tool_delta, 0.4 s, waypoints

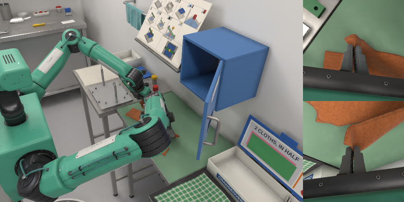R 96 832 888, 40 91 -2, 2 1 100, 3. L -41 832 1165, 22 91 35, 83 0 -55, 5. Base. Camera 1760, 0 58 81, 100 0 0

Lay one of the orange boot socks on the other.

R561473509500500500502 L440471509500499500501 B500500500
